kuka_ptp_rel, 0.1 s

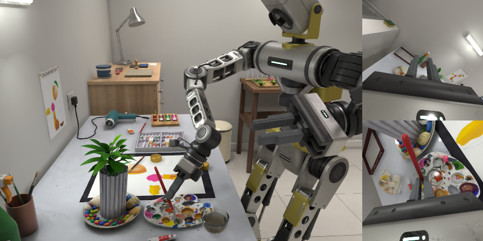R joints 78 -4 -113 69 -137 61 -38, 544 73 72, 61 2 -79, -56 -70 -45, 8. L joints 109 101 -111 117 -103 5 -143, 497 396 386, 96 -28 -10, -20 -86 47, 22. Torso joints 426. Base. Camera 812 762 572, -38 -86 -34, -91 40 0

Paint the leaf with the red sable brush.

R: PTP_REL {A1 1.18, A2 0.52, A3 0.63, A4 1.36, A5 0.81, A6 1.05, A7 -0.12}
R: GRIP(0.2)
L: PTP_REL {A1 0.04, A2 0.00, A3 -0.01, A4 0.01, A5 -0.06, A6 0.03, A7 0.06}
